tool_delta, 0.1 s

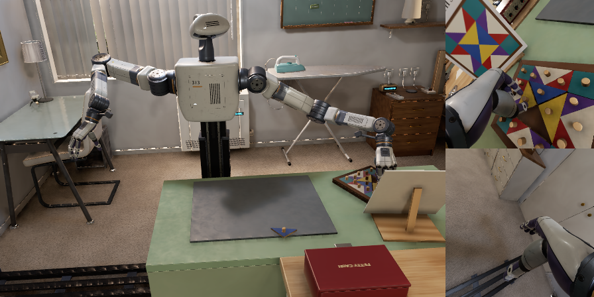R -619 663 1454, 0 100 0, -67 0 -74, 96, tips 15 -12 123, 21 106 124, 4 106 125, -13 107 122, -28 104 102. L 612 784 1332, 2 100 -2, 22 2 98, 8, tips 16 -31 125, 15 -63 126, 7 -44 73, -10 -40 65, -22 -39 59. Base. Camera 1684, -2 42 91, 100 4 0

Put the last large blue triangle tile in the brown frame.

R500500500 L519481482500500499501t500500500i500500500m500500501r500500501l500500500 B500500500
